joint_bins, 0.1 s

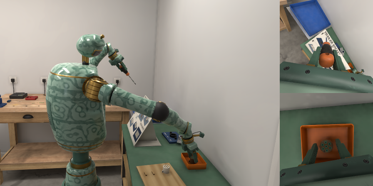R joints 77 39 -107 65 86 -52 -120, 592 -335 34, 33 -6 -94, -14 -99 1, 53. L joints 85 71 -36 130 132 -132 130, 403 328 489, 65 -1 -76, 38 -86 33, 33. Torso joints 429. Base. Camera -240 -1283 686, 43 88 -21, 90 -43 4

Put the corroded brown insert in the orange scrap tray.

129 129 128 130 127 128 129 122 128 128 128 128 128 128 128 0 128 128 128 128
